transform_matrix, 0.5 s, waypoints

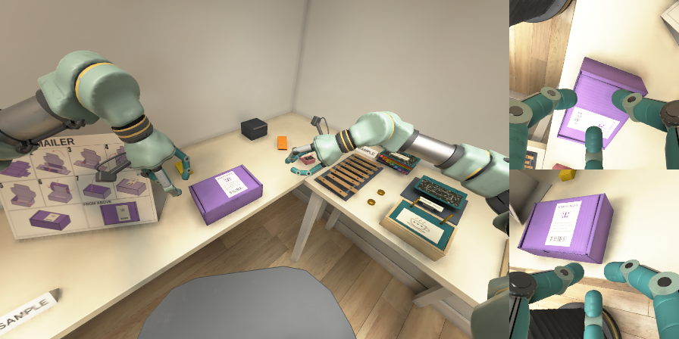R 528 -188 170, 32 70 -64, 16 -70 -69, 24, tips 0 -20 146, 18 9 146, -18 10 147. L 439 151 207, 9 -15 -98, 22 97 -13, 39, tips 0 28 147, 24 -13 147, -24 -14 147. Base. Head -7 40. Camera 110 -11 513, 76 -9 -65, -12 -99 0
right matrix: 0.933 0.158 0.324 0.528 -0.124 -0.703 0.700 -0.188 0.338 -0.693 -0.636 0.170; gripper: 0.024; thumb: 0.000 -0.020 0.146; index: 0.018 0.009 0.146; middle: -0.018 0.010 0.147
left matrix: -0.973 0.215 0.085 0.439 0.201 0.968 -0.153 0.151 -0.115 -0.131 -0.985 0.207; gripper: 0.039; thumb: 0.000 0.028 0.147; index: 0.024 -0.013 0.147; middle: -0.024 -0.014 0.147
base: 0.000 0.000 0.000
head: -0.122 0.700

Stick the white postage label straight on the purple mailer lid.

done
